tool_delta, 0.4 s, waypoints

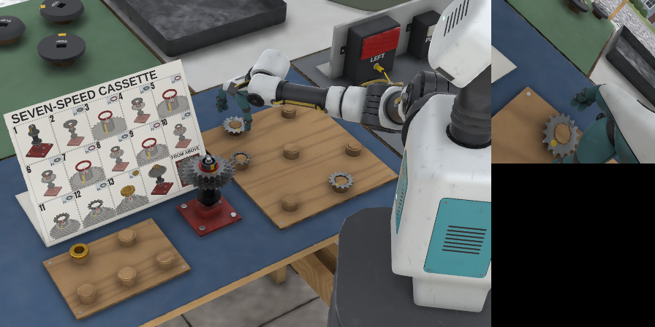R 12 1246 1648, -1 100 1, -65 -1 76, 83, tips 15 -2 124, 23 96 126, 6 96 125, -10 40 66, -21 39 60. Base. Camera 1296, 2 65 76, 100 -3 0

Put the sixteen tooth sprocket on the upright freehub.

R499498523500500500499t500500500i500500500m500500500r500500500l500500500 B500500500
